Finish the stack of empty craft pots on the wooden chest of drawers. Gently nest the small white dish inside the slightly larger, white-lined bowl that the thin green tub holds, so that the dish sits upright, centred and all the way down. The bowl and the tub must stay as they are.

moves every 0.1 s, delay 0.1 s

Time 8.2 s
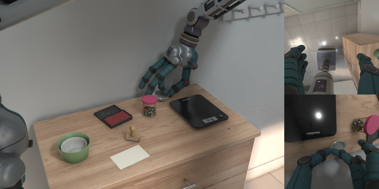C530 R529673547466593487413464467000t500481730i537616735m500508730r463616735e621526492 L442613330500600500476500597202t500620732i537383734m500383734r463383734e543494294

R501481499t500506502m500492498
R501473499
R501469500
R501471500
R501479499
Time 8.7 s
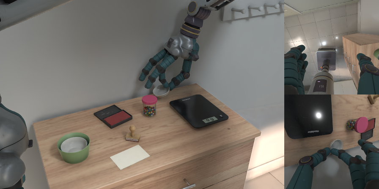C530 R529661547466593488413464467000t500482734i537616735m500507731r463616735e622520489 L442613330500600500475500597202t500620732i537383734m500383734r463383734e543494294

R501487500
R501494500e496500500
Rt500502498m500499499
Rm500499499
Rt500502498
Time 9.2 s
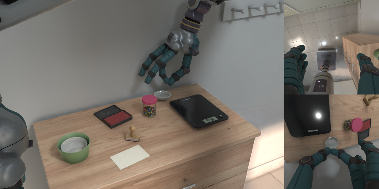C530 R529657547466593488413464467000t500482734i537616735m500506730r463616735e622516487 L442613331500600500476500597202t500620732i537383734m500383734r463383734e543494294

hold
hold
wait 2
Rm500509503
hold
Rm500509503
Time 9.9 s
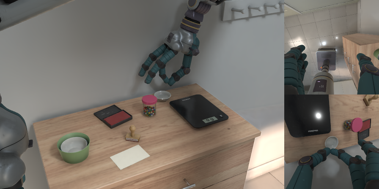C530 R529657547466593488413464467000t500482733i537616735m500507730r463616735e622516487 L442613330500600500476500597202t500620732i537383734m500383734r463383734e543494294

Rm500508502
Rm500508502
Rm500508502
Rm500507502
Rm500505501
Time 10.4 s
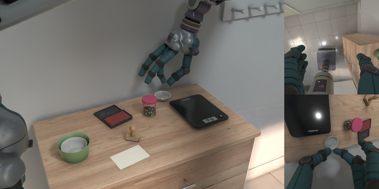C530 R529657547466593488413464467009t500484732i537616735m500521734r463616735e622516487 L442613330500600500476500597202t500620732i537383734m500383734r463383734e543494294

hold
hold
R505498499
R508500499501500499500
R512506499501500498500
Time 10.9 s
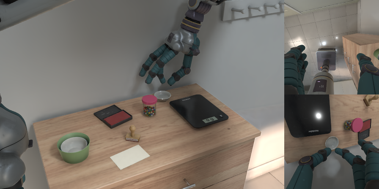C530 R530658547466593488412464467013t500484732i537616735m500526735r463616735e622516487 L442613331500600500476500597202t500620732i537383734m500383734r463383734e543494294

R513513499501500497500
R510519499502500496500
R506522499502500496500
R502520498
R501516498
